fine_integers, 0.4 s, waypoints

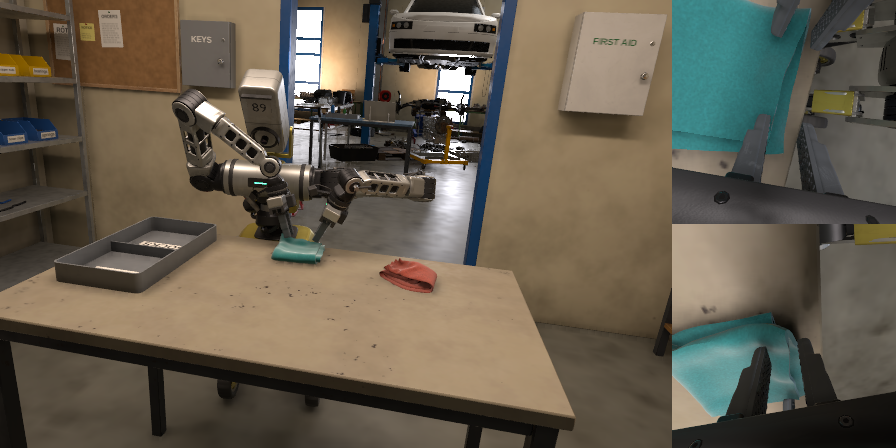R 250 102 868, 6 29 -95, -100 8 -4, 26. L 253 194 867, -17 -43 -89, -98 7 16, 26. Base. Camera 1603 311 1318, -96 -4 -29, -6 100 6
24954,10184,86800,-19628,21128,2503,2552,25266,19400,86681,18667,-19393,2650,2596,0,0,0

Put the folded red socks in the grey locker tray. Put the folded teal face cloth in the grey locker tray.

23975,10494,88815,-19865,21424,2988,3152,24509,21111,88771,18469,-19651,2026,3296,1,1,-3
